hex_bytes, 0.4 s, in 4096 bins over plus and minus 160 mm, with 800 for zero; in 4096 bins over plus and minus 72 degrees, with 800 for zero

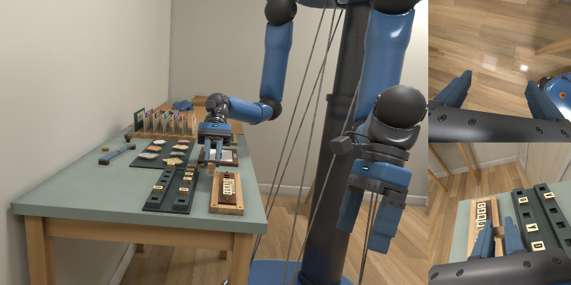R 12 260 812, -3 59 -81, -100 0 4, 21. L 267 263 473, -23 95 -23, -5 23 97, 94. Base. Camera 348, 2 25 97, 100 -7 0

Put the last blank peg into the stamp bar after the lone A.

7096018008057FD7F8FFF800800800800800800000800800800
